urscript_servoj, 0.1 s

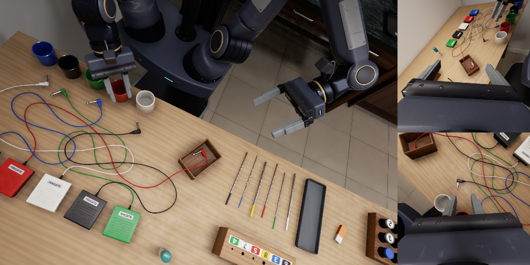R joints -56 23 -28 114 16 29 138, 410 33 119, 27 42 -86, 84 -55 0, 34. L joints 41 -15 -25 111 43 84 37, 282 396 242, 69 -50 -51, -71 -57 -40, 110. Torso joints 409. Camera 637 276 704, -41 0 -91, -51 83 23
servoj([-0.9729, 0.4022, -0.4941, 1.9945, 0.2791, 0.5071, 2.4132]) # right
rq_move(176) # right
servoj([0.7145, -0.2695, -0.4361, 1.9325, 0.7476, 1.4629, 0.6492]) # left
rq_move(0) # left
set_torso([0.409])

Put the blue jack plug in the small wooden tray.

servoj([-0.8671, 0.3300, -0.5130, 2.0376, 0.2730, 0.5299, 2.2987]) # right
servoj([0.7146, -0.2704, -0.4353, 1.9332, 0.7472, 1.4616, 0.6500]) # left
